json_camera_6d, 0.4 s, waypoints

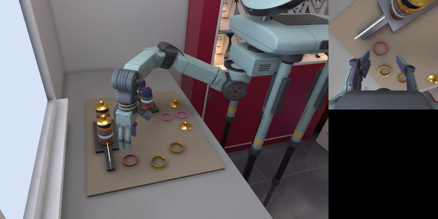R -127 111 858, -3 82 57, 26 -54 80, 69. Base. Camera 691, 4 -82 -56
{"arm": {"position": [-0.127, 0.111, 0.858], "rotation": [-0.966, -0.173, 0.192, 0.256, -0.545, 0.798], "gripper": 0.069}, "base": [0.000, 0.000, 0.000]}

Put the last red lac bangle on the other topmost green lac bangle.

{"arm": {"position": [-0.130, 0.169, 0.884], "rotation": [-0.970, -0.164, 0.177, 0.239, -0.541, 0.806], "gripper": 0.069}, "base": [0.000, 0.000, 0.000]}
